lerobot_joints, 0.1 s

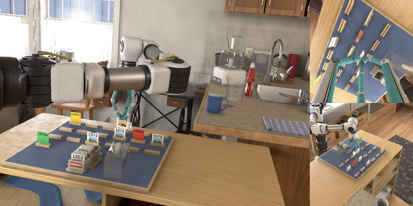R joints 90 99 -81 86 -88 95 33, 366 -633 134, 4 3 -100, -70 72 -1, 0, tips 0 -8 198, 4 3 199, -4 3 199. Torso joints 372. Base. Camera -772 -22 561, 80 -54 -27, -54 -84 8
{"j1.pos": 89.7, "j2.pos": 98.9, "j3.pos": -81.5, "j4.pos": 85.9, "j5.pos": -88.4, "j6.pos": 94.6, "j7.pos": 32.9, "grip.pos": 0, "thumb_x.pos": 0.0, "thumb_y.pos": -7.9, "thumb_z.pos": 198.5, "index_x.pos": 4.0, "index_y.pos": 3.0, "index_z.pos": 198.6, "middle_x.pos": -4.2, "middle_y.pos": 3.0, "middle_z.pos": 198.9, "t1.pos": 372.0, "forward.pos": 0.0, "left.pos": 0.0, "turn_left.pos": 0.0}

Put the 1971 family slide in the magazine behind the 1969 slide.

{"j1.pos": 88.8, "j2.pos": 104.8, "j3.pos": -81.9, "j4.pos": 99.7, "j5.pos": -83.9, "j6.pos": 91.3, "j7.pos": 41.0, "grip.pos": 5, "thumb_x.pos": 0.0, "thumb_y.pos": 4.4, "thumb_z.pos": 193.5, "index_x.pos": -11.6, "index_y.pos": -6.6, "index_z.pos": 190.4, "middle_x.pos": 11.8, "middle_y.pos": -6.6, "middle_z.pos": 190.8, "t1.pos": 372.0, "forward.pos": -0.1, "left.pos": 0.0, "turn_left.pos": 0.0}
